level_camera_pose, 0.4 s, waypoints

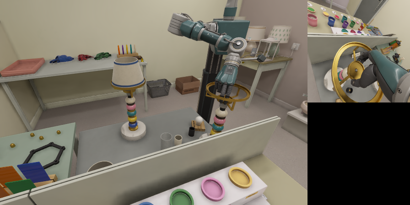R 320 338 594, 0 100 -1, -54 -1 -84, 61, tips 14 7 125, 23 84 126, 6 84 125, -10 43 56, -22 42 51. Base. Camera 659, -1 52 86, 100 1 0
R580585398500600499446499416061t500500500i500500500m500500500r500500500l500500500 B500500500

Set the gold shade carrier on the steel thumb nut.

R580586399500600499446499416047t501519498i499490499m500491498
